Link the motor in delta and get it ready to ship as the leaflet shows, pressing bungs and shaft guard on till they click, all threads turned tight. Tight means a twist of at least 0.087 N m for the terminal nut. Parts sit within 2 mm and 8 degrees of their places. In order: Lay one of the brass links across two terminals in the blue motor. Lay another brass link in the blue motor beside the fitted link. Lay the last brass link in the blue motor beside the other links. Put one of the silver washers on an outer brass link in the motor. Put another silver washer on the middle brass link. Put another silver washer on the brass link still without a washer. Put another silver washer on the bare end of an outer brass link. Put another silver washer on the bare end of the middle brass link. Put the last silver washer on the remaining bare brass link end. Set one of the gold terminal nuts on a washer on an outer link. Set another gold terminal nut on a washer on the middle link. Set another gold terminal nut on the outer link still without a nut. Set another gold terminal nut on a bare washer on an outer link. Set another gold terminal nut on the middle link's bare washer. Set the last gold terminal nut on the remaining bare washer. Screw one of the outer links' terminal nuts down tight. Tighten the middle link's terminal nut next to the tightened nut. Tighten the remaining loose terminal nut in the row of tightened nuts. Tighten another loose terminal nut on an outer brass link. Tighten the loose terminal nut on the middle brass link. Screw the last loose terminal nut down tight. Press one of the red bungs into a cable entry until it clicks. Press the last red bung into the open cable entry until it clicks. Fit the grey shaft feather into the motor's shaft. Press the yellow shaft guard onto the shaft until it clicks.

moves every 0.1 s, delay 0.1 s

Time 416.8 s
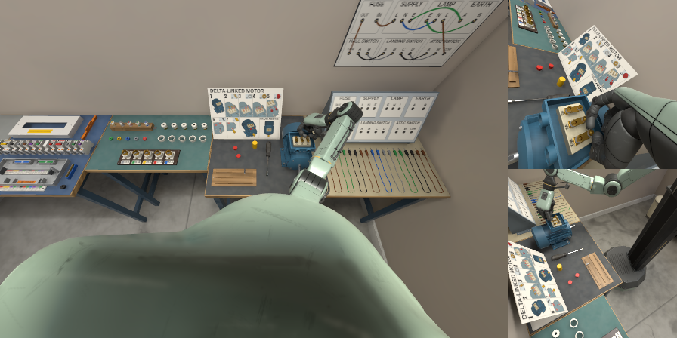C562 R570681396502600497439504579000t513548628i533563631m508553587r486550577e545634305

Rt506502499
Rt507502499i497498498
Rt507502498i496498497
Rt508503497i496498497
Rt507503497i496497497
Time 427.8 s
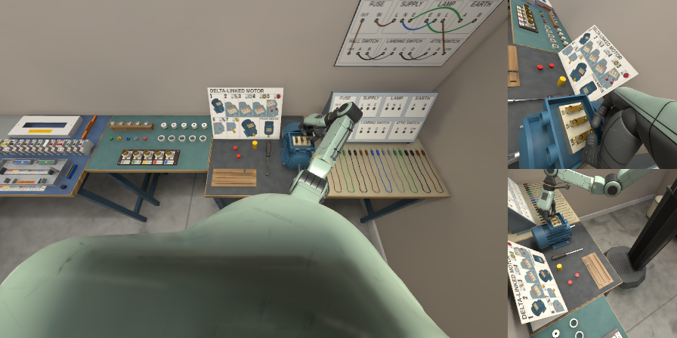C562 R570682396502600497439504579004t522539628i526572631m508553587r486550577e545634305

Rt490506500i509495500
Rt494506500i504495500
Rt500506500i500495500
Rt505506499i497494499
Rt506506499i496494499
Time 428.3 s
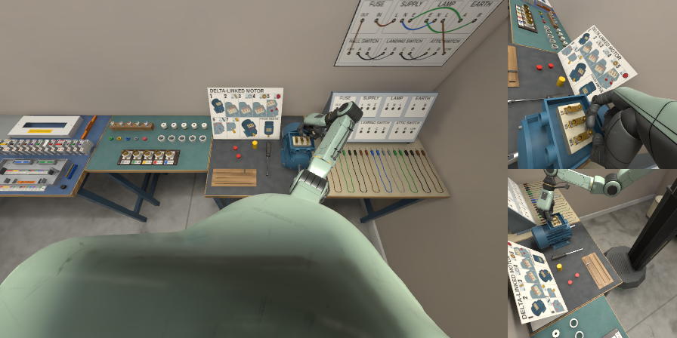C562 R571681396502600497439504579000t512547628i534564630m508553587r486550577e545634305

Rt505503499i497497499
hold
Rt506502499i497497498
Rt507502499i496497498
Rt508502498i496497498
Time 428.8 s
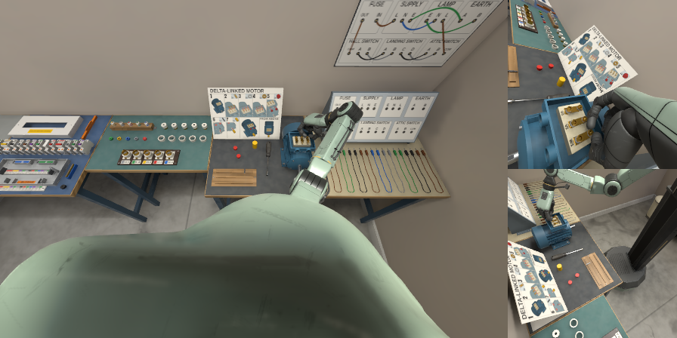C562 R571681396502600497439504579000t514546629i531565631m508553587r486550577e545634305

Ri496497497
Rt506504497i496497497
Rt506504497
Ri499496498
Rt502498499i499502500
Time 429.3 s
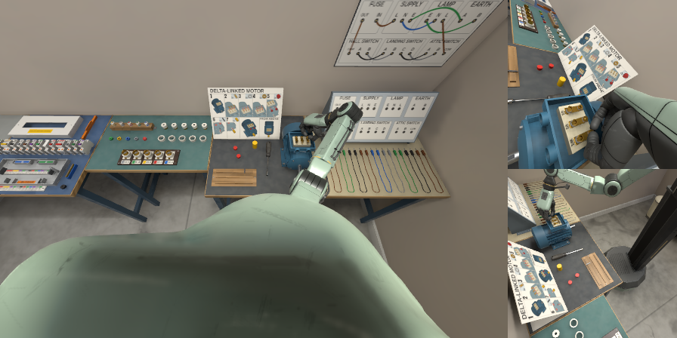C562 R570681396502600497439504579000t522544629i525567631m508553587r486550577e545634305

Rt501495499i500505500
R500501500t499495500
Rt495497500i504503500
Rt491502500i508498500
Rt489505500i510495500
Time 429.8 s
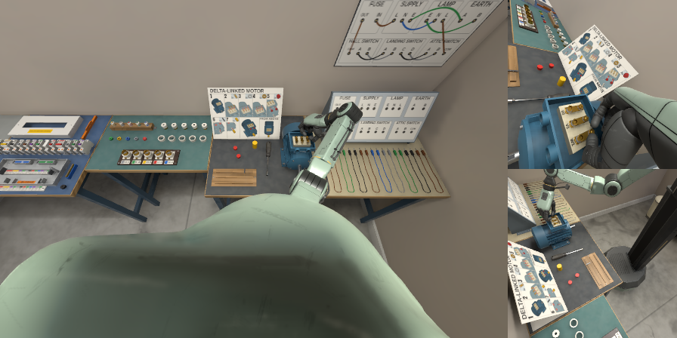C562 R570682396502600497439504579004t520539628i527572631m508553587r486550577e545634305

Rt492506500i506495500
Rt498506500i502495500
Rt503506499i498495499
Rt506507499i496494499
Rt505504499
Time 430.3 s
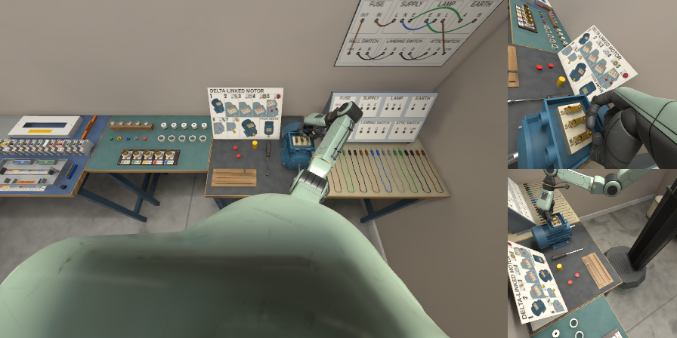C562 R570681396502600497439504579000t513548628i533564630m508553587r486550577e545634305

Rt505503499i497497499
Rt506502499i497497498
Rt507502499i497497498
Rt507502498i496497498
Rt507503498i496497498
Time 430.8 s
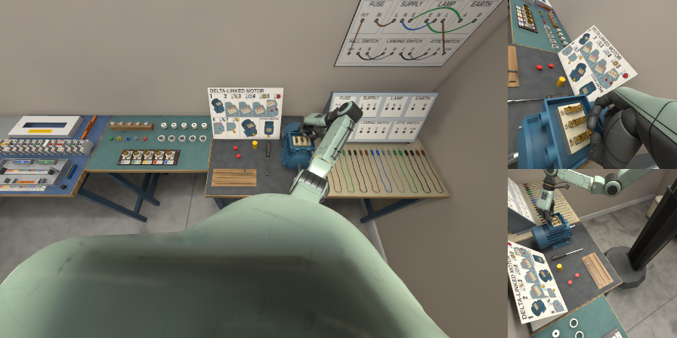C562 R571681396502600497439504579000t516545629i530565631m508553587r486550577e545634305

Rt507504497i496497497
Rt506504497i497497498
Rt506504497
Rt502499499i499501500
Rt501496499i499504500
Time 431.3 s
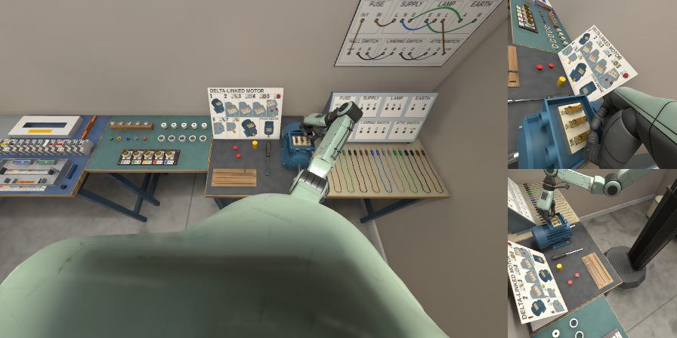C562 R570681396502600497439504579000t522543629i525567631m508553587r486550577e545634305

Rt500496499i500505500
Rt497497500i502504500
Rt493500500i507500500
R500500500t490504500i510497500
Rt490506500i508495500
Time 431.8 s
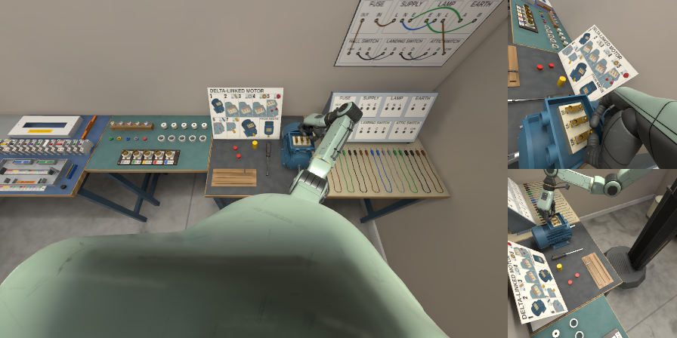C562 R570682396502600497439504579003t518540628i529571631m508553587r486550577e545634305

Rt495506500i503495500
Rt501506500i499494500
Rt505506499i497494499
Rt506504499i497495499
hold
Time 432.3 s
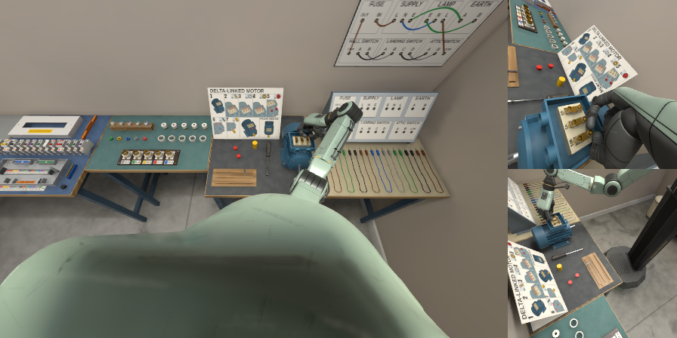C562 R571681396502600497439503579000t513548628i533563631m508553587r486550577e545634305

Rt505502499i497497498
Rt506502499i496498498
Rt507502499i496498498
Rt508502498i496497498
Rt507503497i496497497
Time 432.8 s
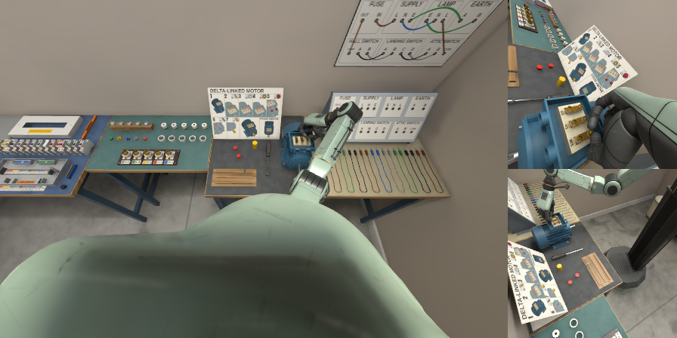C562 R571681396502600497439504579000t516545629i530566631m508553587r486550577e545634305

Rt506504497i496497498
Rt506504498
Rt504500500i499501500
Rt502497500i499503500
Rt501495499i500505500
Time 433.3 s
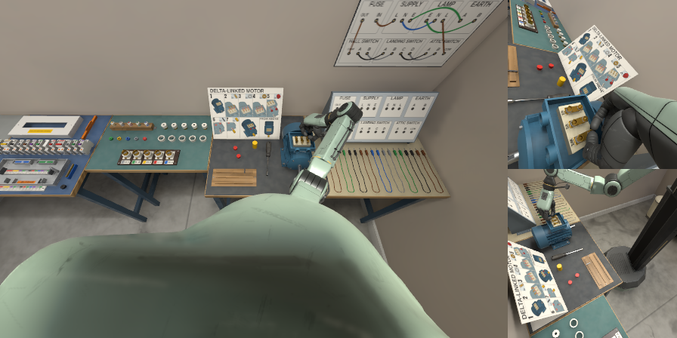C562 R570682396502600497439504579000t523543629i525567631m508553587r486550577e545634305

Rt498496499i501504500
Rt494499500i505502500
Rt490503500i509498500
Rt489505500i509495500
Rt493506500i505494500
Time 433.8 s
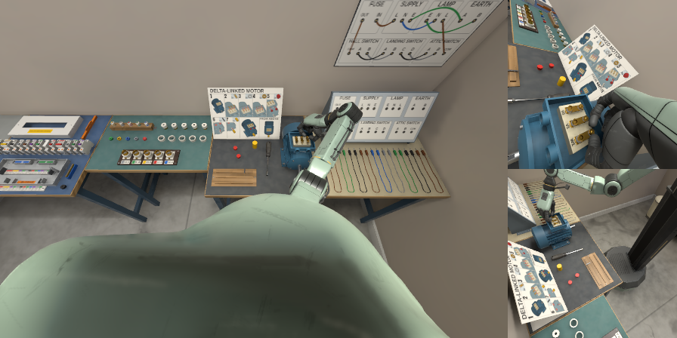C562 R570682396502600497439504579001t515541628i532570631m508553587r486550577e545634305

Rt499506500i501494500
Rt504506499i497494499
Rt506506499i496494499
Rt505503499i497497499
Rt505502499
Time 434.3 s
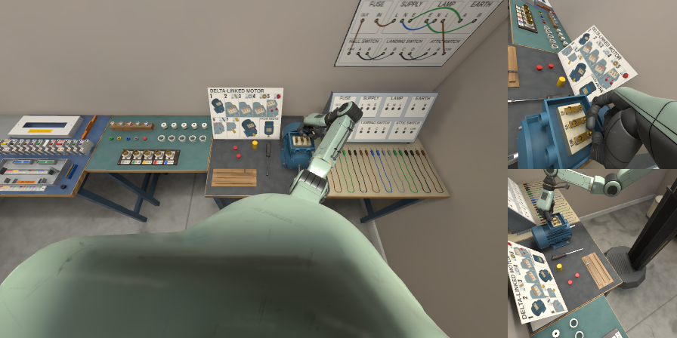C562 R571681396502600497439503579000t512548628i532563631m508553587r486550577e545634305

Rt506502499i497497498
Rt507502499i497498498
Rt508502498i496498498
Rt508503497i496497497
Rt507503497i496497497
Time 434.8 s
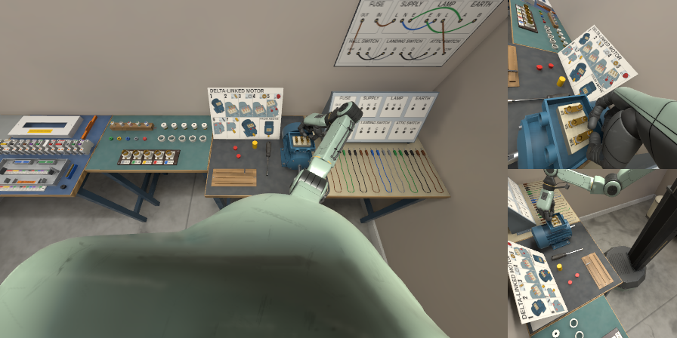C562 R571682396502600497439504579000t518545629i529566631m508553587r486550577e545634305

Ri497496498
Rt505505498i499496498
Rt502499500i499502500
Rt501496500i499505500
Rt500495499i500505500
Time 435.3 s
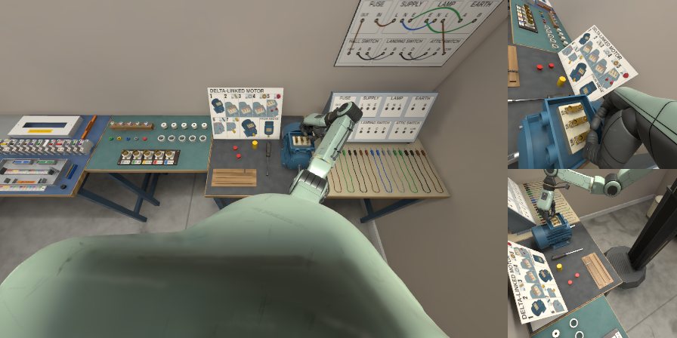C562 R570682396502600497439504579000t523543629i525568631m508553587r486550577e545634305

Rt496497499i503503500
Rt492501500i508499500
Rt489505500i510496500
Rt490506500i507495500
Rt496506500i502495500
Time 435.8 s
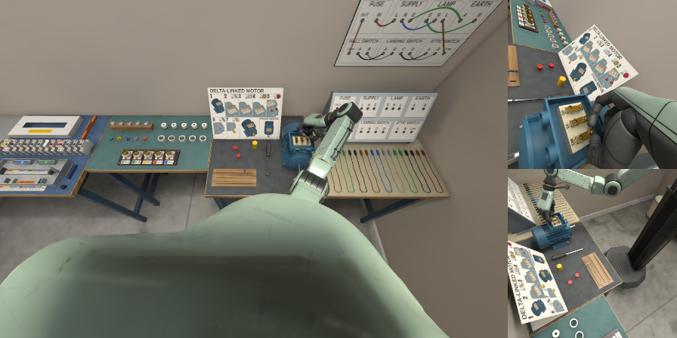C562 R571682396503600497439504579000t513542628i533569631m508553587r486550577e545634305

Rt502506500i498494500
Rt506506499i497494499
Rt506504499i497496499
hold
Rt506502499i497497498
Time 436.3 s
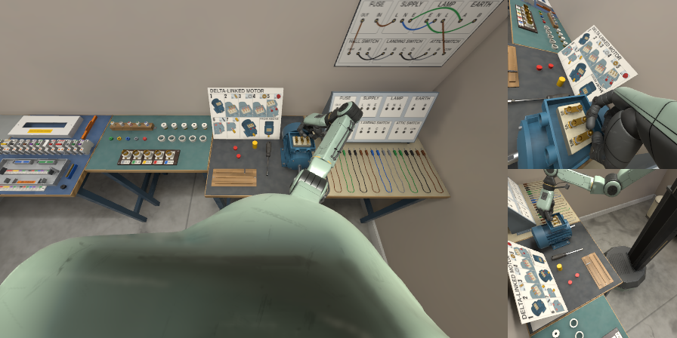C562 R571681396502600497439503579000t513548628i533564631m508553587r486550577e545634305

Ri497497498
Rt507502498i496497498
Rt508502498i496497498
Rt508503497i496497497
Rt507504497i497497497
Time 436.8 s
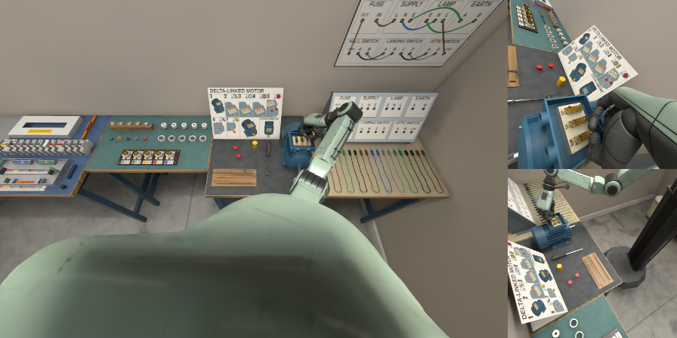C562 R570682396502600497439504579000t518544629i528566631m508553587r486550577e545634305

Ri498496498
Rt502499500i498500500
Rt501496500i499503500
Rt501495500i500505500
Rt498496500i502504500
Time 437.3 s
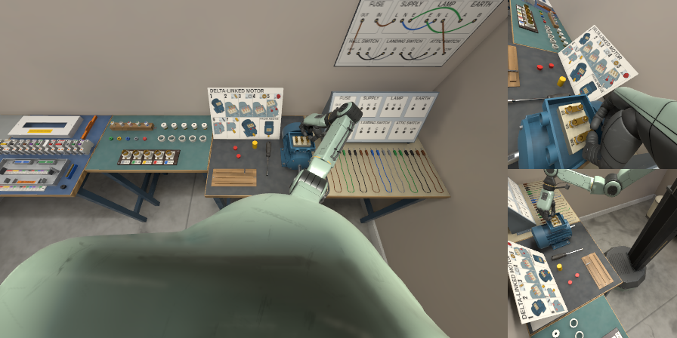C562 R570682396502600497439504579000t523542628i524569631m508553587r486550577e545634305

Rt494499500i506501500
Rt490503500i509497500
Rt490506500i509495500
Rt494506499i504495499
Rt500506499i500495499
